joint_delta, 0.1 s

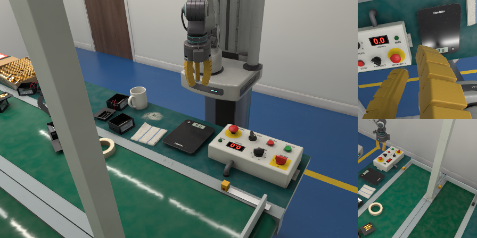R joints -26 19 101 60 20, 408 169 1097, 0 0 -100, 11 -99 0, 27. Torso joints 539. Camera 1176 661 1557, -66 -50 -56, -58 82 -6

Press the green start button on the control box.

R429528505463556474
